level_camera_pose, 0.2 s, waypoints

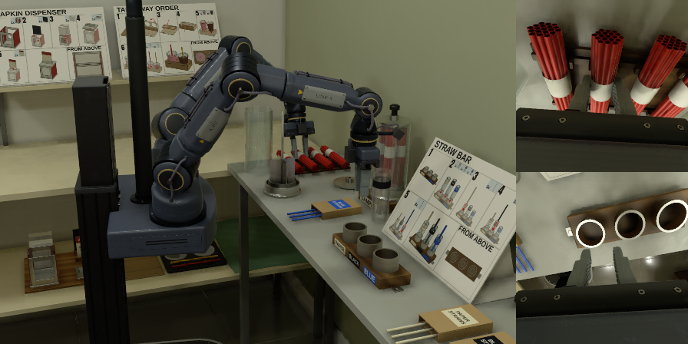R 261 619 1627, 1 100 0, 19 0 -98, 30. L 152 767 2354, 10 94 -32, 95 1 32, 28. Base. Camera 799, 0 33 94, 100 0 0
R565655657501600500519500402030 L538692839510594468595501532028 B500500500

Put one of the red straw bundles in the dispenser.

L538684838510595469595501532000
